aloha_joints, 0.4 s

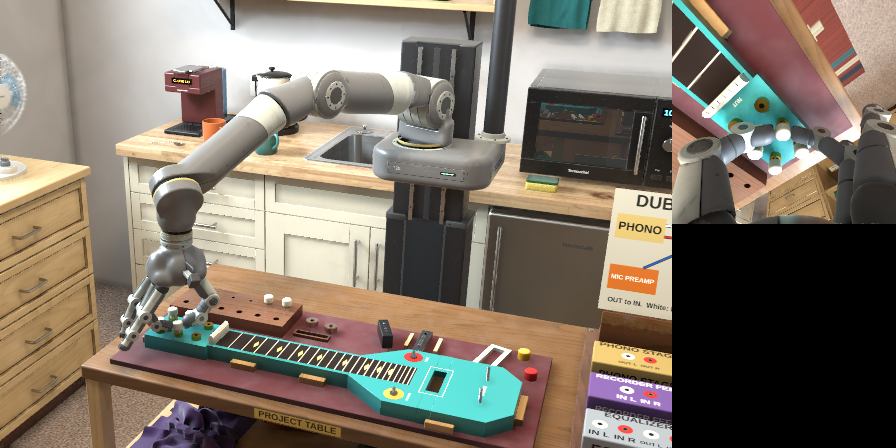R joints 22 74 -1 43 -20 73 0, 748 -301 59, 3 -3 -100, 73 -68 4, 17, tips 0 -23 156, 30 108 170, 0 18 160, -30 95 176. Torso joints 871. Base. Camera 1970 448 809, -88 -31 -35, -34 94 2
[0.392, 1.285, -0.023, 0.752, -0.353, 1.268, -0.004, 0.11, 0.000, -0.023, 0.156, 0.030, 0.108, 0.170, 0.000, 0.018, 0.160, -0.030, 0.095, 0.176, 0.871, 0.000, 0.000, 0.000]

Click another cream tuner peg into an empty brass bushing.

[0.366, 1.095, -0.059, 1.057, -0.273, 1.141, 0.248, 0.21, 0.000, -0.029, 0.158, 0.030, 0.117, 0.164, 0.000, 0.027, 0.159, -0.030, 0.116, 0.164, 0.871, 0.000, 0.000, 0.000]
